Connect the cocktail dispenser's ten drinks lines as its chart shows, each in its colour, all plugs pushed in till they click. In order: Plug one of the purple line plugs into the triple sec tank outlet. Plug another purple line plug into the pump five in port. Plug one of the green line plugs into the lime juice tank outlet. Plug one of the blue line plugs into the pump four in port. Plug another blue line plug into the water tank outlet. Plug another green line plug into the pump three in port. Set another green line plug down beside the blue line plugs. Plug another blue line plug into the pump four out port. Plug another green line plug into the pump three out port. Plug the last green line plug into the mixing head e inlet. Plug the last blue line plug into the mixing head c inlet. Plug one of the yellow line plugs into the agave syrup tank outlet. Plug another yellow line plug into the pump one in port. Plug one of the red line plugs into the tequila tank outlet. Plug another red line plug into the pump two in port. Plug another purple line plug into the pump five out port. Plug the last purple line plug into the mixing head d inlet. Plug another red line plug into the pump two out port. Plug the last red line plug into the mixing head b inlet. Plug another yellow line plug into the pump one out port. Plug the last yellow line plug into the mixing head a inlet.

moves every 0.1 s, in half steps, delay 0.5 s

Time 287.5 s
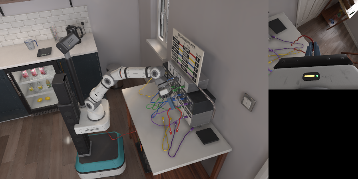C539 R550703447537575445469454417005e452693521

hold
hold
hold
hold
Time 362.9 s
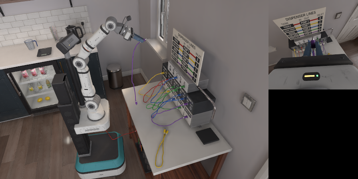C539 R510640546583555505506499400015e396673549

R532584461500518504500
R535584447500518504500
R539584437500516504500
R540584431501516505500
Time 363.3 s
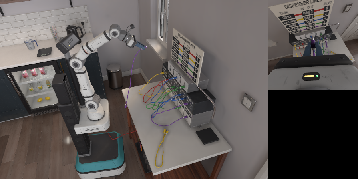C539 R513656550580560507509500400015e389674549

R542584427501516505500
R540584426499516506500
R542584427499514506500
R541584429500512507500
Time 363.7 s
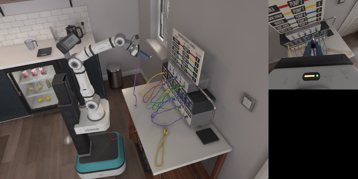C539 R519673543578562498497500400015e388674550

R543586430501508505500
R545588434500504507500
R547588439500498507500
R553588445501490510500
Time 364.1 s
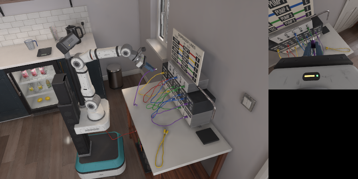C539 R527690529575565490487500401015e394673550

R556588451502482513500
R562588460501472514500
R568586470500464516500
R571586476500460516500
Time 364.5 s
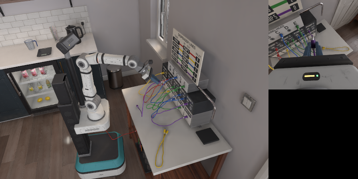C539 R536707515571569486481500402015e404673548

R575586481498460515500
R577586487498464515500
R578584492497472512500
R580582498497482510500
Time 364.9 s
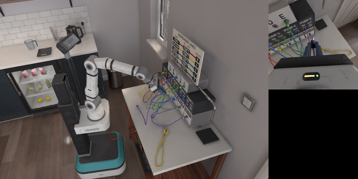C539 R547725505566575495493500400015e421676541

R581576503497492510500
R578564508
R570548510498502503500
R547528511
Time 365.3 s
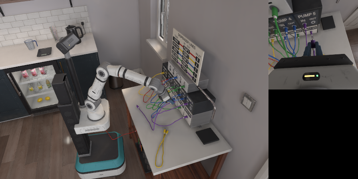C539 R562743501557582511520500402015e443686531

R524510507
R508502502
hold
hold
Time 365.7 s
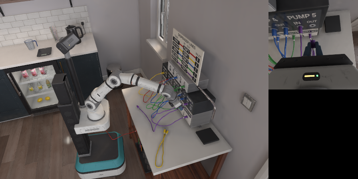C539 R578758501549586514528500404015e462699526

hold
hold
hold
R505494503
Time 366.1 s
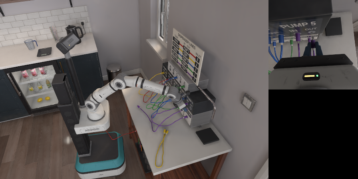C539 R585762502549586513527499404015e468705525

R513490505
R517494507
R515502506
R513506505
R514504504
